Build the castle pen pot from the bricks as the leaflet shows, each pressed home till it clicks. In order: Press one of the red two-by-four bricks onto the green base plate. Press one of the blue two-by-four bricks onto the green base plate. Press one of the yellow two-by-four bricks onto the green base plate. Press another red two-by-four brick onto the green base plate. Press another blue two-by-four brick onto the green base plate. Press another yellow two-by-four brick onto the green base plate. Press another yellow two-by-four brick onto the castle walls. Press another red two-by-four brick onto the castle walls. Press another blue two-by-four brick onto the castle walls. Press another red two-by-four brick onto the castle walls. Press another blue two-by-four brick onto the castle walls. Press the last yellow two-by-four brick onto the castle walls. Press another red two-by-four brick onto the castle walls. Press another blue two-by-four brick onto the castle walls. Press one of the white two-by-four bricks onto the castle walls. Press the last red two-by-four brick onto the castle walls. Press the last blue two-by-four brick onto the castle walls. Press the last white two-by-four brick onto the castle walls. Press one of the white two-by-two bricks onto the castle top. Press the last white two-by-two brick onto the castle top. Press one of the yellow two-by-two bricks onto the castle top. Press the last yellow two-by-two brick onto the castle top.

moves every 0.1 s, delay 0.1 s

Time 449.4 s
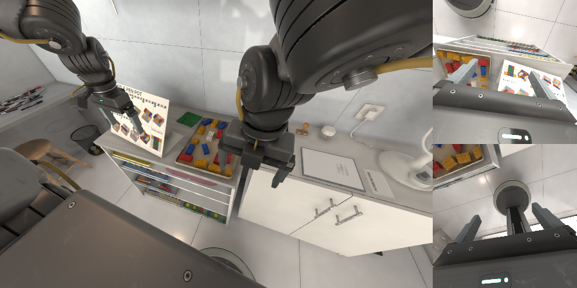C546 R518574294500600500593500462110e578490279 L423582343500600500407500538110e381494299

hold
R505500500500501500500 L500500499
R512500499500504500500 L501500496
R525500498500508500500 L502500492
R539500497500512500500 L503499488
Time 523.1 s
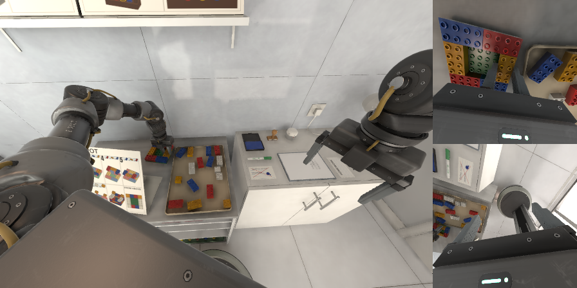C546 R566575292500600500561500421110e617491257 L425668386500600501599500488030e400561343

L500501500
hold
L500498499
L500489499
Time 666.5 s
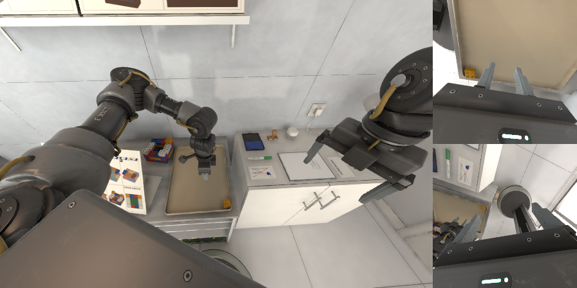C546 R566574292500600500561500421110e617490257 L490646335500600501495499600042e435552353

L545514453499496499500e566512493
L539524458500496499500e557524490
L531529467500497500500
L518528481500498500500
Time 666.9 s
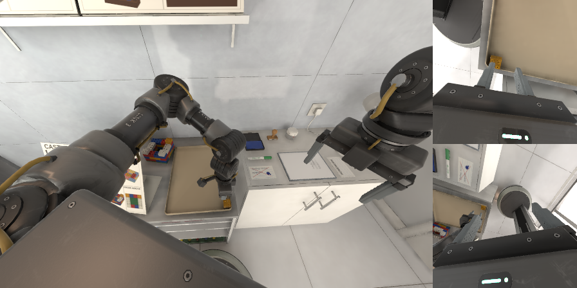C546 R566574292500600500561500421110e616490257 L508654317500600501489499599042e463556351

L508522492
L502513497
L500506499
L500502500
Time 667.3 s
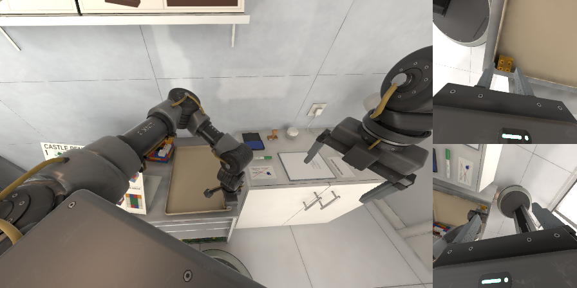C546 R566574292500600500561500421110e617490256 L512662313500600501487499599042e471565348

hold
hold
hold
L500503500
L500507500
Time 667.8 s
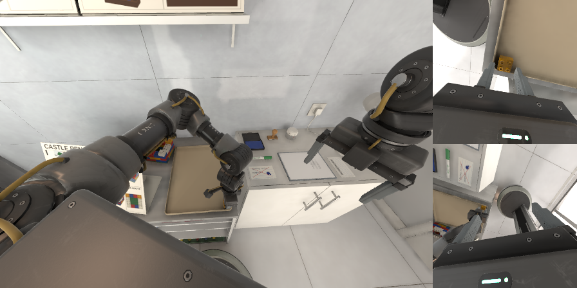C546 R566574292500600500561500421110e617490257 L512662313500600501487499599042e471566348

L500509500
L501509500
L500507500
L500505500
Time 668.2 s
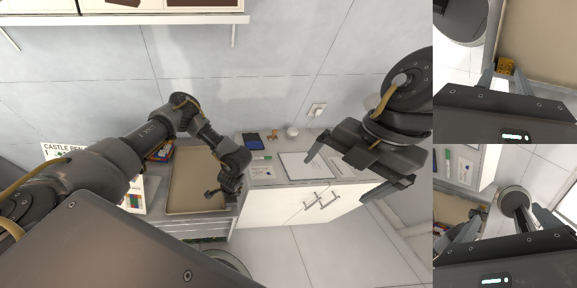C546 R566574292500600500561500421110e617490257 L512666313500600501487499599042e471568348

hold
hold
L500500500499500500477
hold
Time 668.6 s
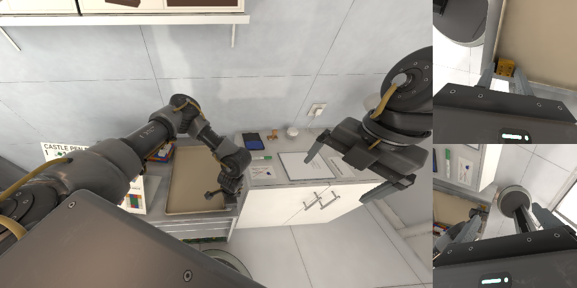C546 R566574292500600500561500421110e617490257 L512667313500600501487499599042e471570347

L500500500500500500500
hold
hold
hold
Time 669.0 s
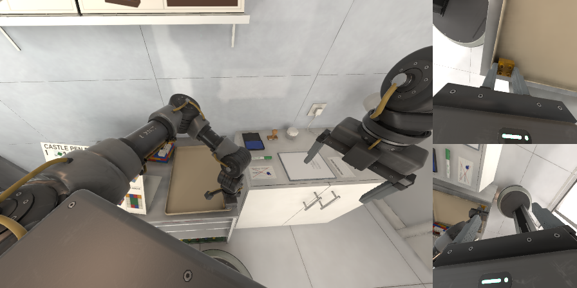C546 R566574292500600500561500421110e617490257 L512667313500600500488500599030e471570347

L500489499
L499477500
L494468505500498500500
L487464510500495500500e484468508
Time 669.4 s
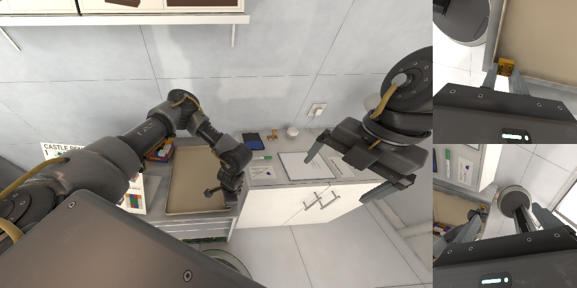C546 R566574292500600500561500421110e617490257 L512661313500600500487500599030e471566348

L473462522500491500500e464463512
L460465533500487500500
L454475539499484500500
L452485540499483500500
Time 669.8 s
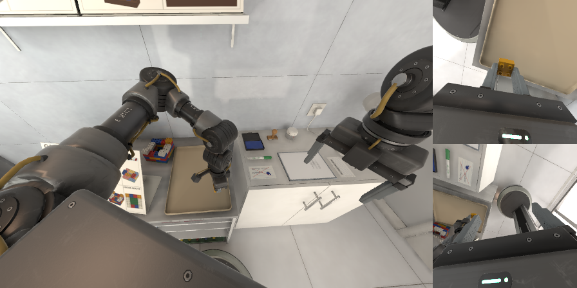C546 R566574292500600500561500421110e616490257 L498645324501600500472500596030e455552353

L451493541500483501500
L451497541501483501500e439494494
L452499541500483500500e441495490
L451500541500482500500e446496487
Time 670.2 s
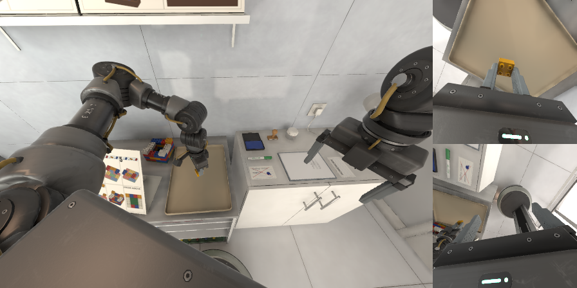C546 R566574292500600500561500421110e617490257 L477642342500600500448500585030e426548352

L451501541501482500500
L451500541501483501500
L451500541500483501500
L452500541500483500500
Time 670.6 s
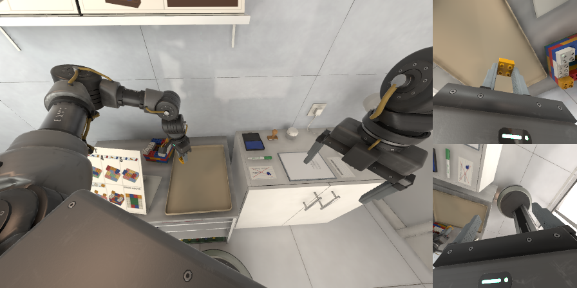C546 R566574292500600500561500421110e617490257 L456642359500600500428500569030e405547345

L452500541501483500500
L452500540501483501500e484499491
L452500541500483501500e491498495
L452499542500483500500e494500497
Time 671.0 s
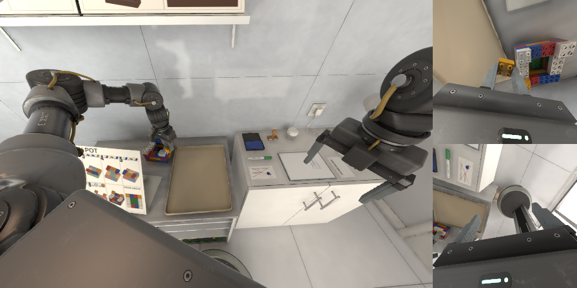C546 R566574292500600500561500421110e617490257 L434643376500600500412500548030e394548340

L453499541501483500500e500503500
L453500540501483501500e506504505
L458500536501485501500e513504508
L465500531501487501500
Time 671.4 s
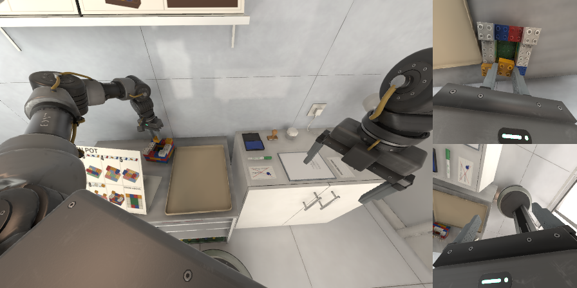C546 R566574292500600500561500421110e617491257 L413643393501600500403501524030e394550340

L477501521501491501500
L489503512
L497506505500499500500
L500507501
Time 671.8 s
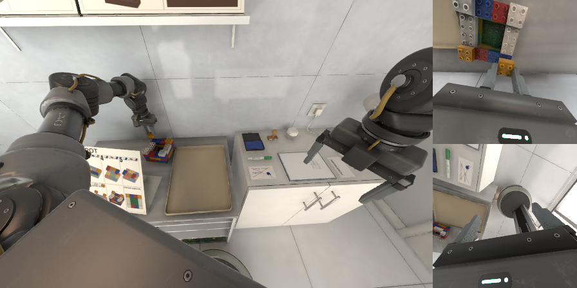C546 R566574292500600500561500421110e617490257 L404644401500600500401500514030e400552343

L501505499
L501503499
hold
hold
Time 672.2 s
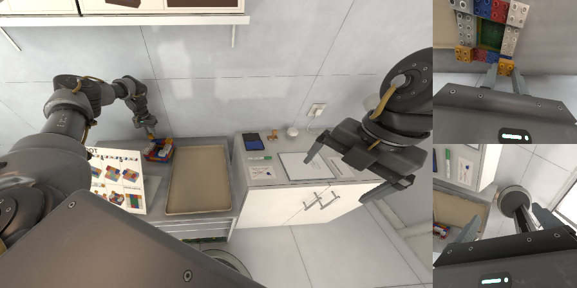C546 R566574292500600500561500421110e617490257 L404646401500600500401500513030e401553343

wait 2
L500503501
L501507502
L501511501
L500513500
